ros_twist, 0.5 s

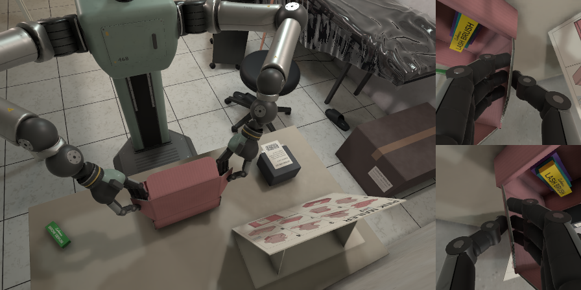R 622 -139 166, 31 50 -81, -78 62 8, 0, tips 0 -8 144, 23 6 146, 0 7 146, -23 8 146. L 630 143 166, 29 -51 -81, 84 53 -4, 0, tips 0 8 144, 23 -5 146, 0 -7 146, -23 -9 145. Base. Camera 970 -94 898, -51 28 -81, 39 92 7

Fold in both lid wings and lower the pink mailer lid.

right_twist: {linear: {x: -0.018, y: 0.030, z: -0.002}, angular: {x: 0.14, y: 0.11, z: -0.68}}
right_gripper: {position: 0.000}
right_thumb: {thumb_x: 0.000, thumb_y: 0.000, thumb_z: 0.000}
right_index: {index_x: 0.000, index_y: 0.000, index_z: 0.000}
right_middle: {middle_x: 0.000, middle_y: 0.000, middle_z: 0.000}
right_ring: {ring_x: 0.000, ring_y: 0.000, ring_z: 0.000}
left_twist: {linear: {x: -0.023, y: -0.027, z: -0.001}, angular: {x: -0.18, y: 0.16, z: 0.65}}
left_gripper: {position: 0.000}
left_thumb: {thumb_x: 0.000, thumb_y: 0.000, thumb_z: 0.000}
left_index: {index_x: 0.000, index_y: 0.000, index_z: 0.000}
left_middle: {middle_x: 0.000, middle_y: 0.000, middle_z: 0.000}
left_ring: {ring_x: 0.000, ring_y: 0.000, ring_z: 0.000}
cmd_vel: {linear: {x: 0.000, y: 0.000}, angular: {z: 0.000}}
